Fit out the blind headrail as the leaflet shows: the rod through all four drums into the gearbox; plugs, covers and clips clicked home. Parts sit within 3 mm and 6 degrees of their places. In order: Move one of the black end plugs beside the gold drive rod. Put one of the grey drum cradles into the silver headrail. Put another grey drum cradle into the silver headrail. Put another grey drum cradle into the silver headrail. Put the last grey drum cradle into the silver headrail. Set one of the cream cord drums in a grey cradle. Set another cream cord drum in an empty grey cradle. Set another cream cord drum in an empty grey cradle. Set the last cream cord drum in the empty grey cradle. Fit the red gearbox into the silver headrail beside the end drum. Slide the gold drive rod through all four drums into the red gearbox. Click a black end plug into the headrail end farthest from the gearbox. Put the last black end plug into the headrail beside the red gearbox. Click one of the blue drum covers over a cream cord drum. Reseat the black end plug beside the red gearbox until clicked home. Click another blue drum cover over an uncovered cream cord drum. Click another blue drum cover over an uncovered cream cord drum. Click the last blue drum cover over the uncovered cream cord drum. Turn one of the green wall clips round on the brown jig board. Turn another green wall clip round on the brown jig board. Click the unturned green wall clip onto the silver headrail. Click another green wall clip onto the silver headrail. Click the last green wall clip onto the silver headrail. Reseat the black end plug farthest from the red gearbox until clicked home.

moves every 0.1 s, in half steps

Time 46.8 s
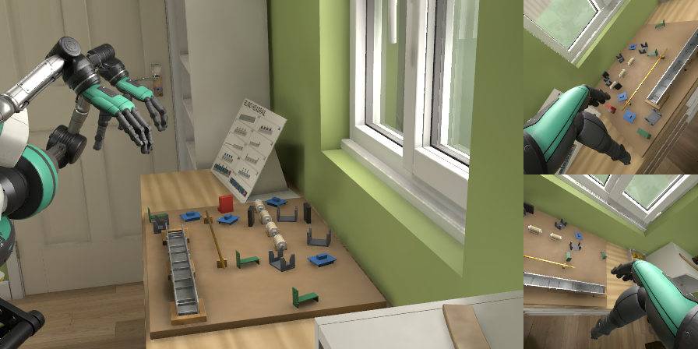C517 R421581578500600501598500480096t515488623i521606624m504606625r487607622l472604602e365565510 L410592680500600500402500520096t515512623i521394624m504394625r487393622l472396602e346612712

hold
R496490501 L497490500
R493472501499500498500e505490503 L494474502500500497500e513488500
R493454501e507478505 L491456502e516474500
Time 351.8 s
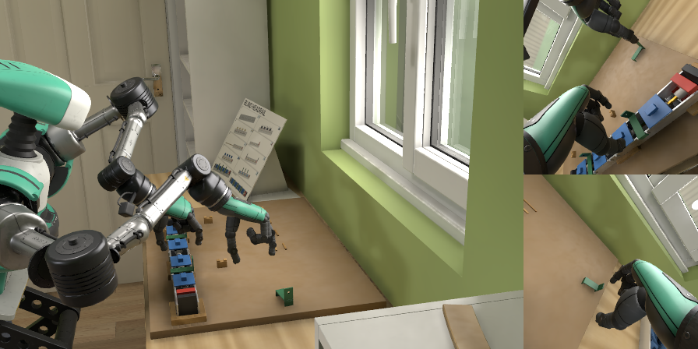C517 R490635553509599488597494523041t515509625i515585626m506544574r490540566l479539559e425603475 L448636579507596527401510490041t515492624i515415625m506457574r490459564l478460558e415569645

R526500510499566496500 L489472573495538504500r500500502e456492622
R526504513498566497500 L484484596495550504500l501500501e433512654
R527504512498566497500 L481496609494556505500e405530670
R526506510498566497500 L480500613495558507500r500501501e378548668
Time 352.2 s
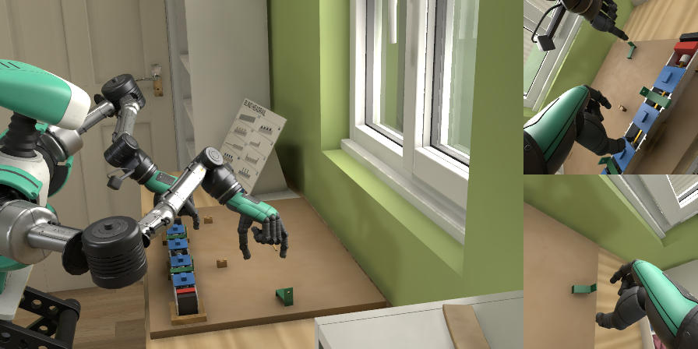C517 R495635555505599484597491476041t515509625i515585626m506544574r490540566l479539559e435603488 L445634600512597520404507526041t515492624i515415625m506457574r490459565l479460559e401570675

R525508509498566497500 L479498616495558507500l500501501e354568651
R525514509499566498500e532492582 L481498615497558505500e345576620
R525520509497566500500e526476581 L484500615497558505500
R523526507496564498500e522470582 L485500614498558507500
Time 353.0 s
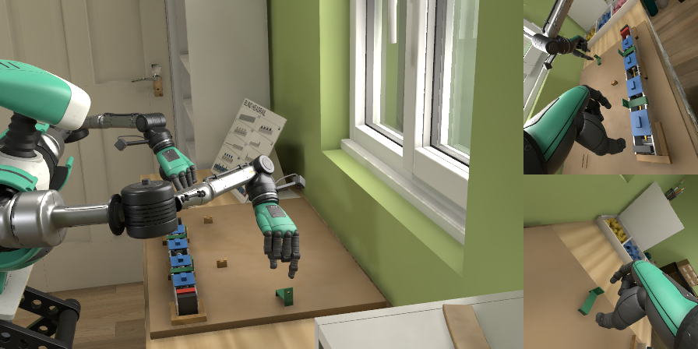C517 R504646557492598481544486411041t515509625i515585626m506544574r490540566l479539559e444596520 L439634642515599506449502586041t515492624i515415625m506457574r490460566l478461560e352595706

R503530500500524500500e500506533 L493500543502522503500
R500520500500512500500 L496500524502512503500
hold
hold
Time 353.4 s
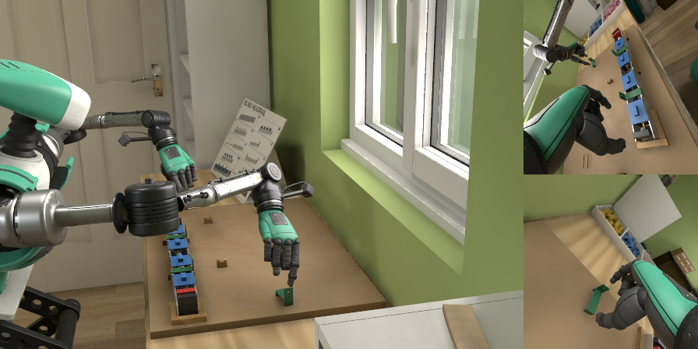C517 R504650558491598482537486408041t515509625i515585626m506544574r490540566l479539559e445597525 L438634647514599506456501590041t515492624i515415625m506457574r490460566l478461560e350596706

L500498500
hold
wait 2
R501498502
hold
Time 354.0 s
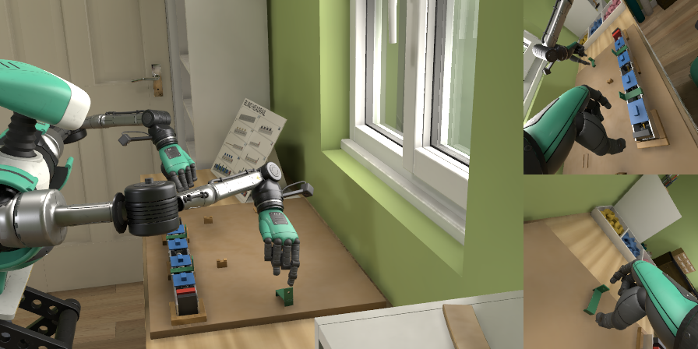C517 R504650558491598482537486408041t515509625i515585626m506544574r490540566l479539559e445597525 L438634647514599506456500590041t515492624i515415625m506457574r490460566l478461560e350596706

hold
hold
R498506497500502500500
R499512496e500496500
R499524496500502500500e500494503
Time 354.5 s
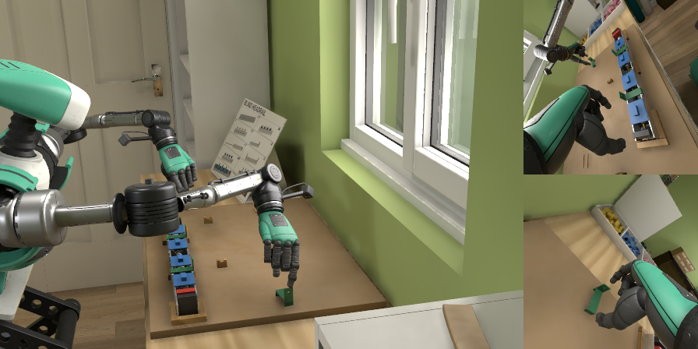C517 R504651557491598482537486408041t515509625i515585626m506544574r490540566l479539559e445597525 L438634647514599506456500590041t515492624i515415625m506457574r490460566l478461560e350596706

R500532500e500496510
R500536500e499500508
R500532500e499504506
R499522498
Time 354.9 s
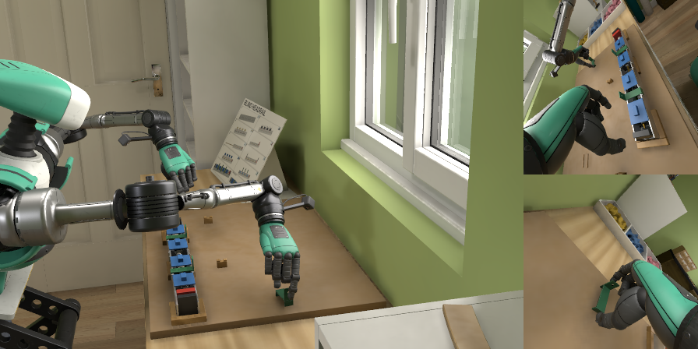C517 R504658557491598482536486408041t515509625i515585626m506544574r490540566l479539559e444597527 L438634647514599506456500590041t515492624i515415625m506457574r490460566l478461560e350596706

R499514498
R500506500
hold
hold
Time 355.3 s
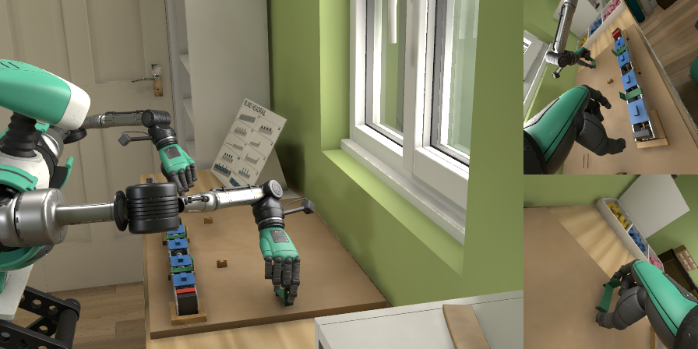C517 R504660557491598482536486408040t515509625i515585626m506544574r490540566l479539559e444598527 L438634647514599506456500590041t515492624i515415625m506457574r490460566l478461560e350596706

Rt500499500
hold
Rt500502500i500498500 L498500501500502500500t500498500i500503500
Rt500504500i500496500 L488500507500512500500t500492500i500508500
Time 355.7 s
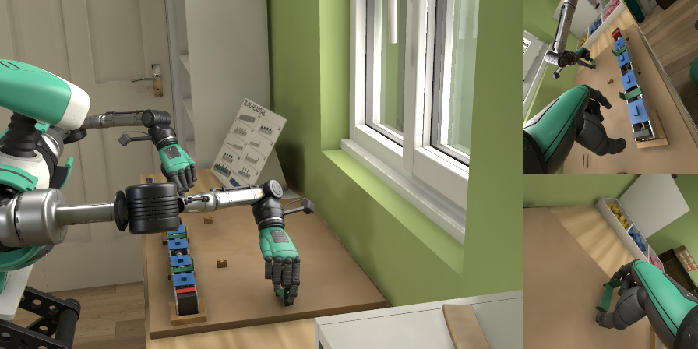C517 R504660557491598482536486408040t515509624i515585626m506544574r490540566l479539559e444598527 L438634647514599506456500590040t515491624i515415625m506457574r490460566l478461560e350596706

Ri500496500 L478502515500522500500t500489500i500512500
Ri500496500 L472520519500530500500t500489500i500512500
Rt500504500i500495500 L474538518500530500500t500491500i500512500
Ri500495500 L483544514500524500500t500491500i500505500
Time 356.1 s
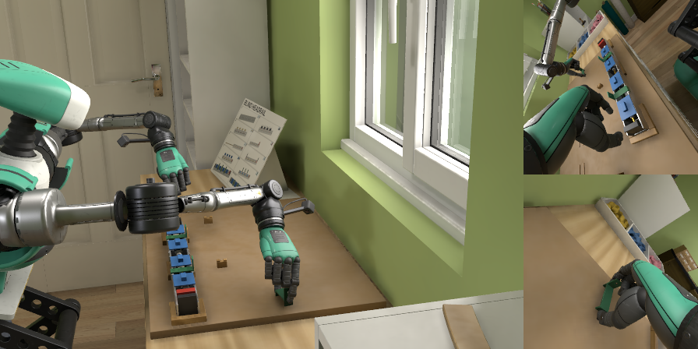C517 R504660557491598482536486408034t515512625i515580626m506544574r490540566l479539559e444598527 L433638650515599504474500597021t515479625i515430626m506457574r490460566l478461560e347598706

Rt500499500i500499500 L494538505500514500500t500491500i500506500
Rt501506499i501493499r500500499 L498522501t500499499i500505499
Rt502514498i502485497m500500497r500500497l500500497 Lt501493498i502512497m500500498r500500498l501499498
Rt502521497i502480496l501500497 Lt500499500i500501500m500500501r501500500l501500500
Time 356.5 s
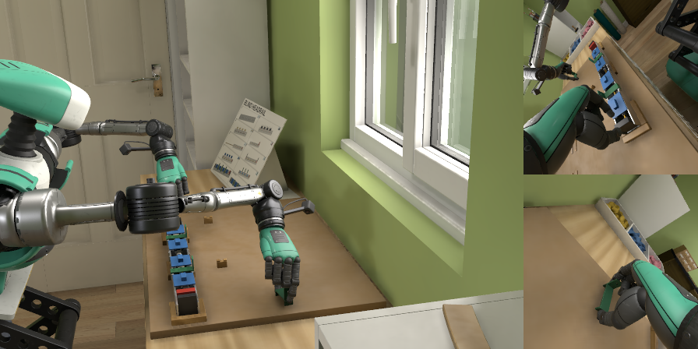C517 R504660557491598482536486408032t515513624i515577625m506544573r490540565l479539559e444598527 L433643651515599503480500598010t515472624i515438624m506457573r490460566l478461559e347599706

Rm500500497r500500497 Lt501492499i501505499m500500499r500500499l500500499
Rt501522496i502480496m500500497r500500497l501501498 Lt501487497i502510497m500500497r500500497l500500498
Rm500500497l500500498 Lt500501500i500499500m500500501r500500501l500500501
Rm500500497r500500497l500500498 Lt499506502i498493502
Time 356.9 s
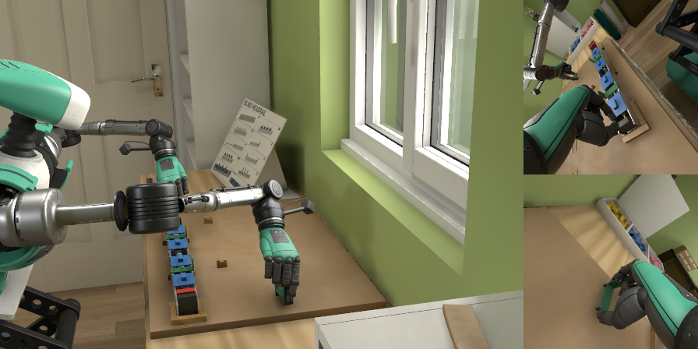C517 R504660557491598482536486408031t515514624i515577625m506544569r490540561l479540555e444598527 L433643651515599503480500598000t516462622i517445623m507457572r490460564l479461558e346599706

R500496500m500500497r500500497l500500498 Li498491503m500500502r500500502
R500486500 Lm500500501
R497476500m500500497r500501497l500501498
R496462501500496500500e499472493
